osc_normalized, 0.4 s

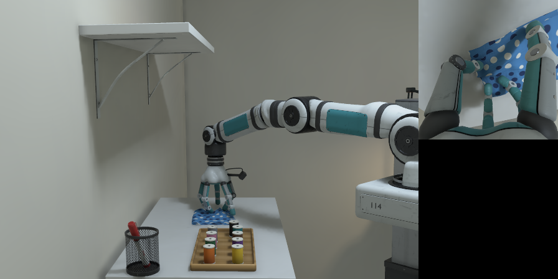R 31 -741 967, 4 4 -100, 89 -46 1, 41, tips 0 -29 145, 95 -31 142, 17 23 145, -17 23 145, -96 -31 142. Camera 1167 538 1410, -65 -75 -12, -75 66 -2

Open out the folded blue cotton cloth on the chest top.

[0.017, -0.022, 0.003, 0.000, 0.000, 0.000, 0.55, 0.000, 0.015, -0.006, -0.013, 0.006, 0.006, -0.004, -0.012, -0.006, 0.002, -0.008, 0.000, 0.000, 0.000, 0.000]
